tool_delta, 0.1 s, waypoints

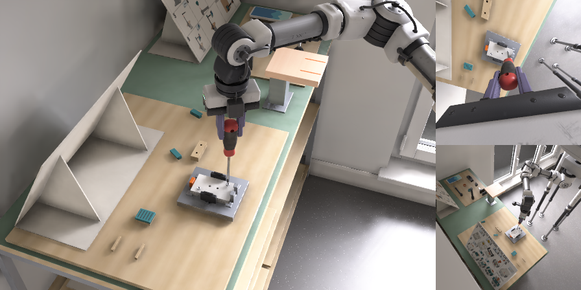R 23 765 831, -1 100 0, 97 1 23, 31. Base. Camera 1841, 0 70 72, 100 0 0

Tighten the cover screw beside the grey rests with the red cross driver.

R501504500500500412491 B500500500
